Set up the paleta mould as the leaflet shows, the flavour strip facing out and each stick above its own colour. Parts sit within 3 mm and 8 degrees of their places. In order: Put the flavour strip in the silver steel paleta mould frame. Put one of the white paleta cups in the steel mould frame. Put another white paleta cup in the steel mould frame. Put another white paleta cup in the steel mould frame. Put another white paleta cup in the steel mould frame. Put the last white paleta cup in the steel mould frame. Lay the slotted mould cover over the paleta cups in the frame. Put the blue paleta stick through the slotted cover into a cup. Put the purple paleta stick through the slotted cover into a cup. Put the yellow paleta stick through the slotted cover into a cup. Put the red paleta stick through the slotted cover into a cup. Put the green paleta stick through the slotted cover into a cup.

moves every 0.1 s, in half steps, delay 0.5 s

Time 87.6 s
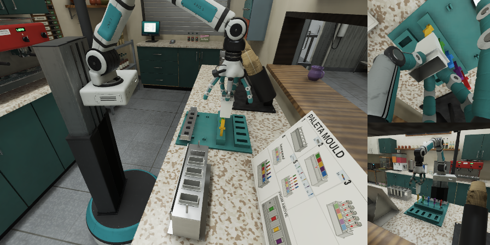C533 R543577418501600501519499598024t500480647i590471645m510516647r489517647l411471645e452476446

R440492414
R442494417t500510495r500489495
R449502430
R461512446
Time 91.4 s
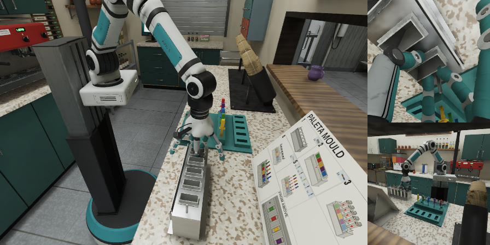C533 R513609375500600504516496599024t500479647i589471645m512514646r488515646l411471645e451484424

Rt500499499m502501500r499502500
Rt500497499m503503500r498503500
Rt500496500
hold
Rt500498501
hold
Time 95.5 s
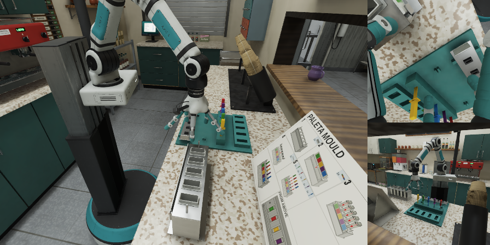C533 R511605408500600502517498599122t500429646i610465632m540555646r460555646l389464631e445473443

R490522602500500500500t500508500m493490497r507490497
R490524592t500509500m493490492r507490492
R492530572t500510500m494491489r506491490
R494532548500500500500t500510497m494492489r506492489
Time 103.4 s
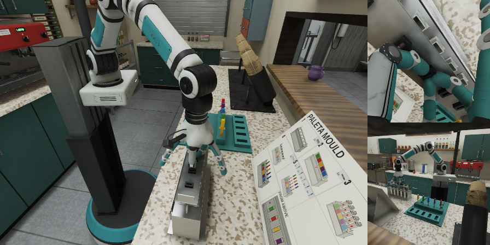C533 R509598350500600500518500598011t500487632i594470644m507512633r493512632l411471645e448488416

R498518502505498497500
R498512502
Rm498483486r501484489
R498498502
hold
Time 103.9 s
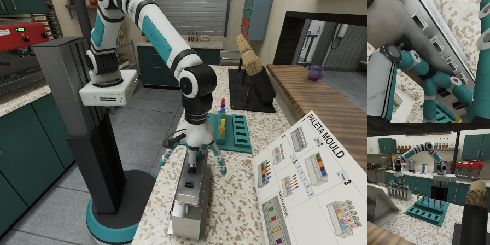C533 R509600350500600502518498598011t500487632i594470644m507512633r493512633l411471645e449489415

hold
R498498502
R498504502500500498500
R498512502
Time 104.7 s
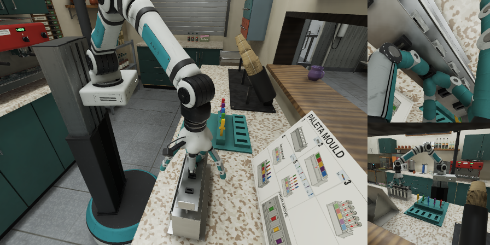C533 R509604350502600504517496598011t500487633i594470644m507512633r493512633l411471645e449490413

hold
hold
R498498502t500512490m496488490r503490492
Rt500504497m500495497r500496498
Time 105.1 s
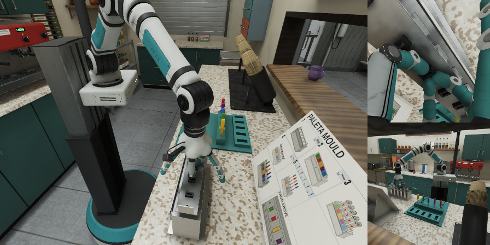C533 R509609350502600504517496598011t500487633i594470644m507511633r493511633l411471645e450492412

Rt500499500m501500500r499500500
Rm501501500r499501500
Rt500499500
Rt500499500m501501500r499501500
Rt500497500i501500499m502503500r498502500l498499499
Rt500497500r498502500
Rt500497500m501502500
Rr500501500
hold
Rt500498501
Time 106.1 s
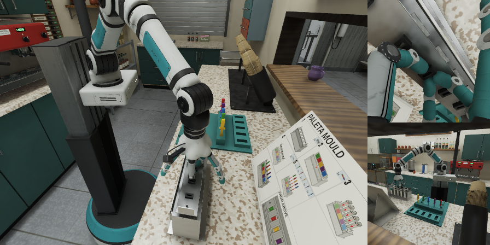C533 R509609350502600504517496598015t500485633i594470644m508513633r492513633l411471645e450492412

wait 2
R498476502t500494501i506498496m503503500r497503500l493498496
R499456506500502500500t500492501i511496492m504504500r496504500l488496493
R507446528500512500500t500496500i513496491l487496492
R519450552500522500500t500500499i510496492l487496491
R526468570500528502500t500502500i508497494m501500500l489496492
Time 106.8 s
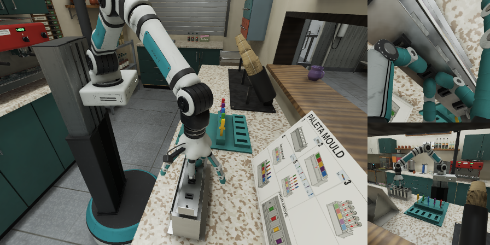C533 R509609350502600504517496598020t500482632i594470643m509515633r491515633l409471644e450492412

R527488578500534502500i505498496l493498495
R529496578502536500500i503499497l496499497
R529496578502534500500i501500499
R529496578500534502500i501500499
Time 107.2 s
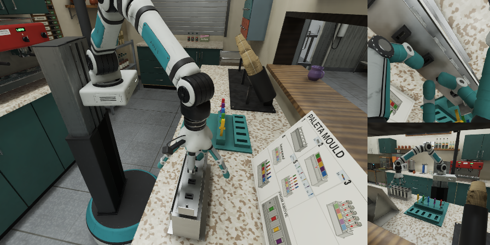C533 R511600354502600504524496597030t500476633i606466635m513519633r487518633l397467637e448486418

R529496578500536500500
R529496578500536500500
R529496578500534500500i503499497
R529498578500534500500
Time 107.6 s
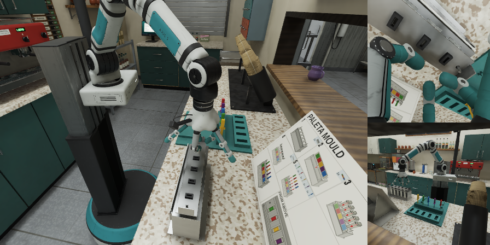C533 R517598370502600503548496588030t500477633i611464631m514518633r487519633l388464630e449482426

R529496578502536500500
R529496578502536500500
R529498576500534502500
R529498576500534502500
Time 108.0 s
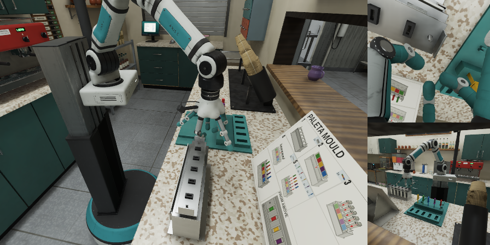C533 R524597388502600502570497572030t500477633i611464631m514518633r487519633l388464630e451479434

R529496578500534500500
R529496578500536500500
R529496576502536500500
R529498576502534500500
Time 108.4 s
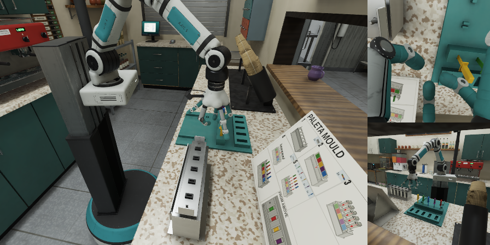C533 R532597405502600501587498550030t500477633i612464630m514518633r487519633l388464630e453478441

R529498576500534500500
R529496576500536500500
R528498574500534500500
R523508565500530500500
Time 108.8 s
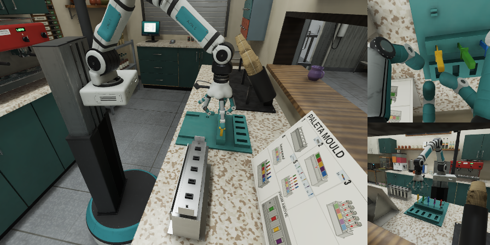C533 R539597422501600500597499525030t500477633i612464630m514518633r487519633l388464630e456479448

R519516552502524500500
R511520528502514500500
R503520509
R498510500
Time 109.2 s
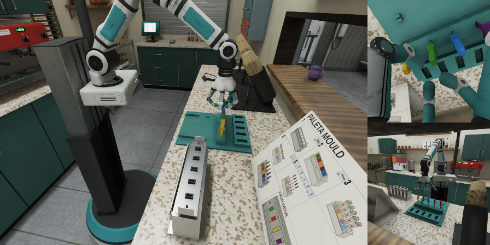C533 R546596440500600499600500498030t500477633i612464630m514518633r487519633l388464630e460481454

R496502499500500498500
hold
hold
hold
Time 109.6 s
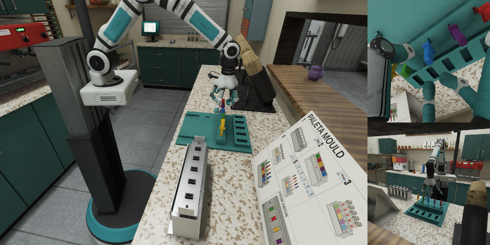C533 R550600449499600500599500483030t500477633i612464630m514518633r487519633l388464630e464483457

R498500498
R499500496
hold
R499498496
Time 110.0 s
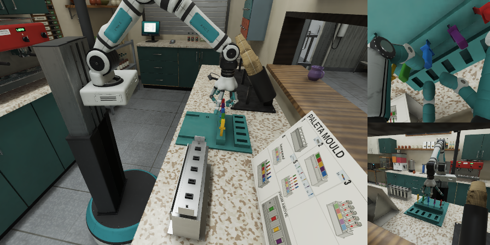C533 R550601449500600500599500483030t500477633i612464630m514518633r487519633l388464630e464483457

hold
hold
R498514498
R499528496500502500500
R499534496
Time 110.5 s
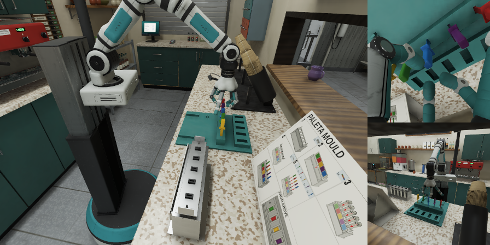C533 R550602449500600500599500483030t500477633i612464630m514518633r487519633l388464630e464484457

R499534496
R498528498
R498516500
R498508500
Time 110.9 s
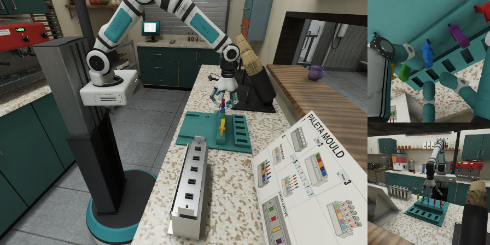C533 R550604449500600500598500483030t500477633i612464630m514518633r487519633l388464630e466485457

hold
hold
Rt500502500i501499499m498498500r501498500
Rt500505500m497496500r503496500
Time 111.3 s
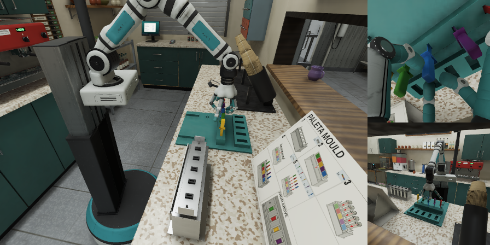C533 R550611448500600500598500482030t500477633i612464630m514518633r487519633l388464630e468488456

Rt500505500m497495500r503496500
Rt500505500i501500499m497495500r503496500
Rt500505500m496495500r503495500
Rt500505500m496495500r503495500
Rt500501499m499499499r500499499
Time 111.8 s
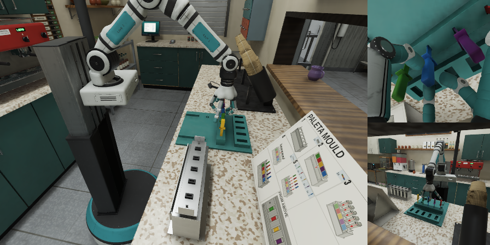C533 R550612448500600500598500482028t500479633i612464630m513517633r487518633l388464630e468488456

Rt500507494i500500499m496495494r504495495l501500501
Rt500513488i498501502m493490489r507490490l504501503
Rt500517486i495502504m490487487r510487488l507502506
Rt500516487i494502505m491487488r509488489
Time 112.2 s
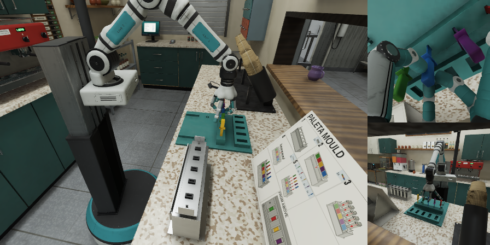C533 R550612448500600500598500482016t500484634i611464631m509512634r491513633l388464630e468488456

Ri494502505l506502505
Ri494502505l506502505
Ri496501503l506502505
hold
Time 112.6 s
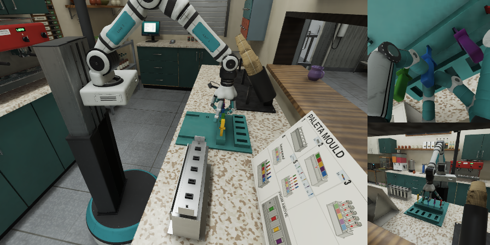C533 R550612448500600500598500482013t500486632i608465633m508512632r491512632l391465632e468488456

R498494500
R498474500
R496450499
R496422497
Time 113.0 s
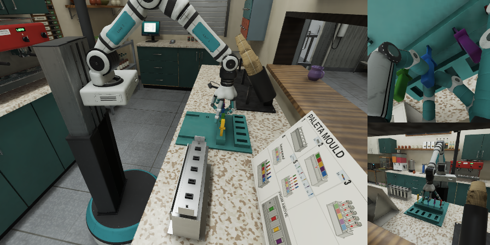C533 R550612448500600500598500482013t500486632i601467639m508512632r492512632l397467638e468488456

R497400495
R495394485
R487398469
R479414446
